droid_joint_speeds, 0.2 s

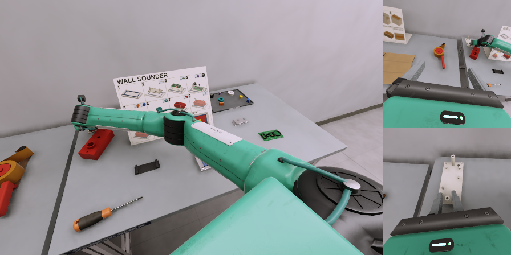R joints 74 -2 -77 47 -147 58 54, 873 47 43, 71 4 -70, 6 -100 0, 24. L joints 11 55 45 133 -98 95 7, 442 457 333, 83 -25 -50, -30 -95 -2, 110. Torso joints 605. Base. Head -34 43. Camera 125 -44 552, 61 -41 -68, -55 -83 0

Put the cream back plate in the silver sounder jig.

[-0.05, -0.04, -0.02, -0.10, -0.03, -0.09, 0.00, 0.78, 0.00, 0.00, 0.00, 0.00, 0.00, 0.00, 0.00, 0.00, 0.000, 0.000, 0.000, 0.00, 0.00, 0.00]
